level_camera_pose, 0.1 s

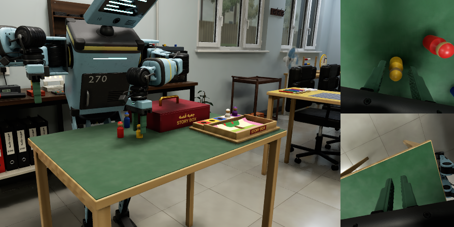R -460 172 935, 1 100 1, -51 0 86, 15. L -120 309 1041, 0 100 0, -66 0 76, 43. Base. Camera 343, 0 23 97, 100 -1 0
R385543484501600501449500586015 L470577510500600500434500576043 B500500500

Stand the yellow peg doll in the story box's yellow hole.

L470577510500600500435500576018
